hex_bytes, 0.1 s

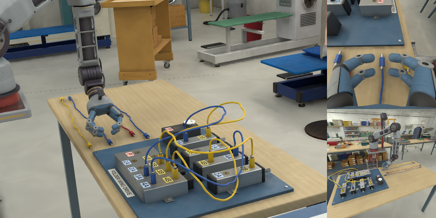R -239 635 1692, 27 68 -68, -93 0 -37, 27, tips 18 -21 130, 18 22 131, -18 22 130, -18 -22 131. Base. Camera 661, -2 31 95, 100 7 0

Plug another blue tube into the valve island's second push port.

7D780C82C800800800D848008008008007E98008007EF800800817800800800800
